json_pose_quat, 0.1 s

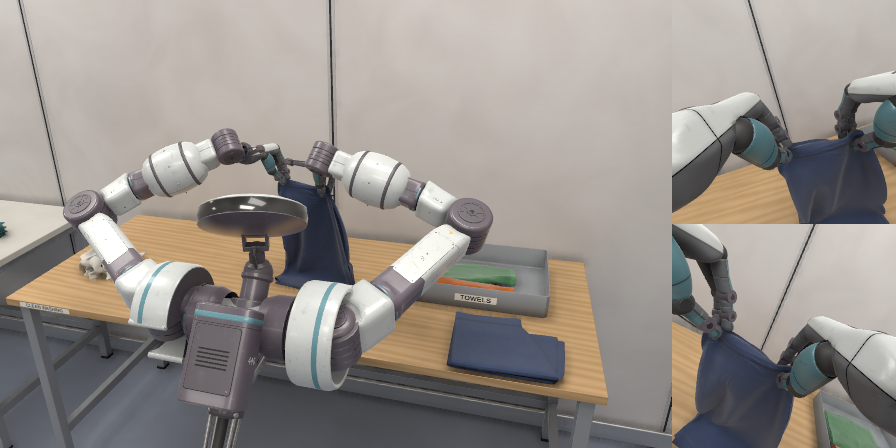R 758 25 1151, 33 18 -93, 94 1 34, 4, tips 22 48 152, 30 72 154, 6 71 154. L 759 164 1183, 33 -35 -88, -94 -1 -35, 0, tips 21 -48 154, 30 -68 155, 6 -69 154. Base. Camera -931 -548 1799, 88 28 -40, 29 -96 -2
{"right": {"position": [0.758, 0.025, 1.151], "rotation": [0.059, 0.680, 0.708, 0.182], "gripper": 0.004, "thumb": [0.022, 0.048, 0.152], "index": [0.030, 0.072, 0.154], "middle": [0.006, 0.071, 0.154]}, "left": {"position": [0.759, 0.164, 1.183], "rotation": [0.000, -0.666, 0.704, -0.247], "gripper": 0.000, "thumb": [0.021, -0.048, 0.154], "index": [0.030, -0.068, 0.155], "middle": [0.006, -0.069, 0.154]}, "base": [0.000, 0.000, 0.000]}

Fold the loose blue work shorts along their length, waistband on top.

{"right": {"position": [0.726, 0.027, 1.154], "rotation": [0.057, 0.681, 0.710, 0.174], "gripper": 0.000, "thumb": [0.023, 0.060, 0.148], "index": [0.030, 0.063, 0.151], "middle": [0.006, 0.068, 0.152]}, "left": {"position": [0.725, 0.167, 1.184], "rotation": [-0.003, -0.667, 0.705, -0.241], "thumb": [0.023, -0.065, 0.148], "index": [0.029, -0.055, 0.151], "middle": [0.007, -0.064, 0.152]}}
